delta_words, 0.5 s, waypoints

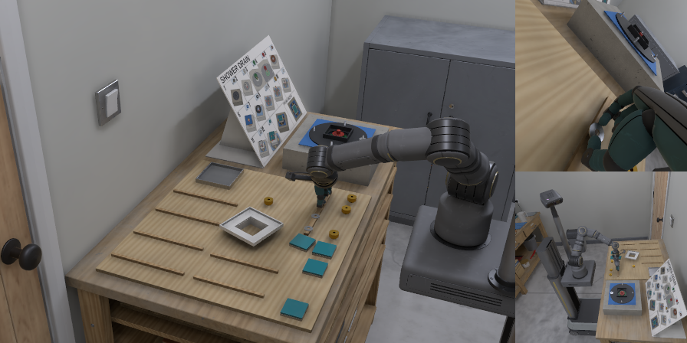R 189 923 1427, 1 100 2, 35 -2 94, 9, tips 14 24 91, 15 53 91, 5 38 54. Base. Camera 947, 1 50 86, 100 -2 0

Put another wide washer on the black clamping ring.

R up 46 away 75 tipaway 0 close 9t500504499i501496498m500500500 B500500500
